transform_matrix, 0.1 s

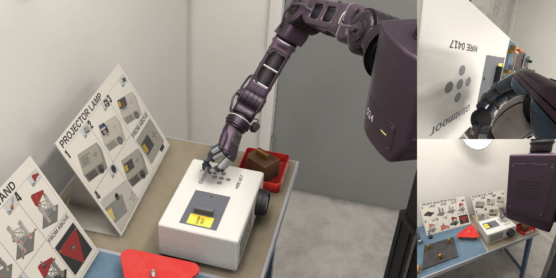R 367 -364 947, 76 -9 -65, 1 99 -13, 18, tips 13 24 104, 21 55 105, 5 56 105, -8 34 50, -18 33 45. Base. Camera 641 911 1926, -17 -81 -57, -98 19 2
matrix: -0.653 0.010 0.757 0.367 -0.089 0.992 -0.091 -0.364 -0.752 -0.127 -0.647 0.947; gripper: 0.018; thumb: 0.013 0.024 0.104; index: 0.021 0.055 0.105; middle: 0.005 0.056 0.105; ring: -0.008 0.034 0.050; little: -0.018 0.033 0.045
base: 0.000 0.000 0.000

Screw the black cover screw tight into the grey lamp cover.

matrix: -0.699 -0.136 0.702 0.368 -0.272 0.959 -0.084 -0.357 -0.661 -0.250 -0.708 0.947; gripper: 0.003; thumb: 0.016 0.044 0.097; index: 0.019 0.043 0.101; middle: 0.005 0.047 0.101; ring: -0.008 0.035 0.048; little: -0.018 0.034 0.043
